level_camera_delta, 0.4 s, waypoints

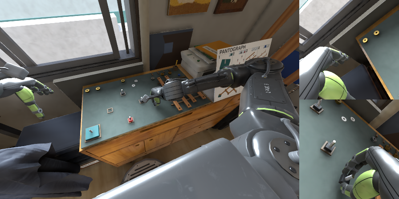R 35 456 345, -1 100 1, -34 -1 94, 15, tips 15 32 124, 24 62 125, 7 62 125, -9 41 58, -21 40 53. L -386 293 222, 0 100 0, 36 0 -93, 96, tips 15 12 123, 21 -106 124, 4 -106 125, -13 -107 122, -28 -104 102. Base. Head -21 51. Camera 499, 0 78 63, 100 0 0

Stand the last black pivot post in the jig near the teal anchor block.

R421477490500500499485t501513496i499493498m500493497r499503498l500502498 L499500500 B500500500 E501500
